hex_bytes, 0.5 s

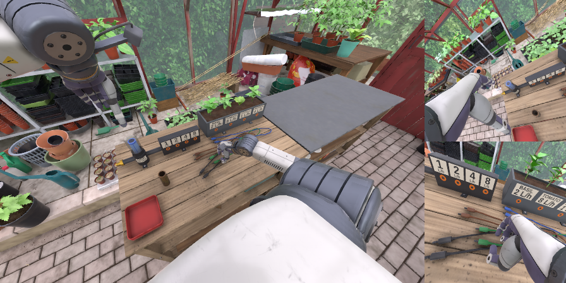R 44 618 452, -29 95 -11, -30 2 95, 12, tips 18 28 106, 18 66 108, 6 43 75, -10 40 67, -22 39 59. L -257 224 315, 0 100 0, 63 0 -77, 96, tips 15 12 123, 21 -106 124, 4 -106 125, -13 -107 122, -28 -104 102. Base. Camera 1452, 0 74 68, 100 0 0

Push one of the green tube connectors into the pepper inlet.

8B37F392D705634B60E05800800800800800800800800800800800800800800800800800800800800800000800800800800800800800800800800800800800800800800800800
